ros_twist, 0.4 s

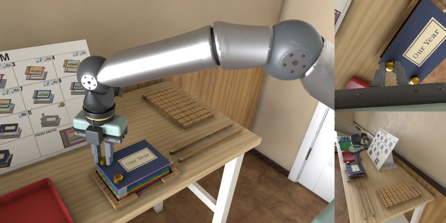R 533 474 70, 0 0 -100, -77 -64 0, 19. Camera 51 685 536, 65 -54 -53, -61 -79 6

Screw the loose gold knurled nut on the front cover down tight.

twist: {linear: {x: 0.000, y: 0.001, z: -0.003}, angular: {x: 0.00, y: 0.01, z: -1.99}}
gripper: {position: 0.012}
